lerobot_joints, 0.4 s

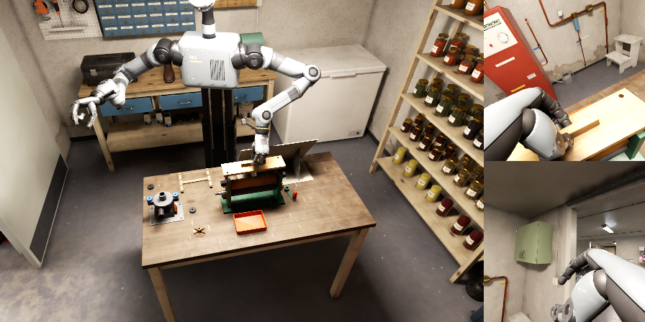R joints -11 60 5 122 -9 -40 104, 593 -422 556, 81 14 -57, 51 -63 58, 19, tips 16 22 123, 26 70 125, 6 44 75, -13 40 67. L joints -9 76 -31 136 18 -56 91, 441 258 292, 2 -26 -97, -94 -34 7, 7, tips 16 -36 122, 25 -60 124, 6 -61 124, -14 -43 56. Torso joints 921. Base. Camera 1562 309 1288, -74 -7 -66, -10 99 1
{"right_j1.pos": -11.2, "right_j2.pos": 59.6, "right_j3.pos": 4.7, "right_j4.pos": 121.8, "right_j5.pos": -8.5, "right_j6.pos": -40.2, "right_j7.pos": 104.0, "right_grip.pos": 20, "right_thumb_x.pos": 16.5, "right_thumb_y.pos": 21.9, "right_thumb_z.pos": 123.1, "right_index_x.pos": 25.6, "right_index_y.pos": 70.5, "right_index_z.pos": 125.1, "right_middle_x.pos": 5.6, "right_middle_y.pos": 43.9, "right_middle_z.pos": 75.0, "right_ring_x.pos": -13.1, "right_ring_y.pos": 40.3, "right_ring_z.pos": 66.7, "left_j1.pos": -9.0, "left_j2.pos": 76.2, "left_j3.pos": -30.5, "left_j4.pos": 135.7, "left_j5.pos": 18.1, "left_j6.pos": -55.5, "left_j7.pos": 90.9, "left_grip.pos": 8, "left_thumb_x.pos": 16.5, "left_thumb_y.pos": -36.5, "left_thumb_z.pos": 122.2, "left_index_x.pos": 24.7, "left_index_y.pos": -59.9, "left_index_z.pos": 124.4, "left_middle_x.pos": 5.6, "left_middle_y.pos": -60.8, "left_middle_z.pos": 124.2, "left_ring_x.pos": -13.6, "left_ring_y.pos": -43.0, "left_ring_z.pos": 56.1, "t1.pos": 920.7, "forward.pos": 0.0, "left.pos": 0.0, "turn_left.pos": 0.0}

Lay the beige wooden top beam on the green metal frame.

{"right_j1.pos": -11.3, "right_j2.pos": 59.5, "right_j3.pos": 4.8, "right_j4.pos": 121.7, "right_j5.pos": -8.6, "right_j6.pos": -40.0, "right_j7.pos": 104.0, "right_grip.pos": 19, "right_thumb_x.pos": 16.6, "right_thumb_y.pos": 22.0, "right_thumb_z.pos": 123.1, "right_index_x.pos": 25.8, "right_index_y.pos": 70.5, "right_index_z.pos": 125.1, "right_middle_x.pos": 5.6, "right_middle_y.pos": 44.0, "right_middle_z.pos": 75.0, "right_ring_x.pos": -13.3, "right_ring_y.pos": 40.3, "right_ring_z.pos": 66.0, "left_j1.pos": -8.9, "left_j2.pos": 75.5, "left_j3.pos": -31.1, "left_j4.pos": 135.1, "left_j5.pos": 17.6, "left_j6.pos": -55.1, "left_j7.pos": 90.6, "left_grip.pos": 0, "left_thumb_x.pos": 23.6, "left_thumb_y.pos": -75.6, "left_thumb_z.pos": 100.1, "left_index_x.pos": 22.7, "left_index_y.pos": -35.9, "left_index_z.pos": 113.4, "left_middle_x.pos": 5.6, "left_middle_y.pos": -38.0, "left_middle_z.pos": 111.2, "left_ring_x.pos": -13.5, "left_ring_y.pos": -43.1, "left_ring_z.pos": 56.1, "t1.pos": 920.7, "forward.pos": 0.0, "left.pos": 0.0, "turn_left.pos": 0.0}
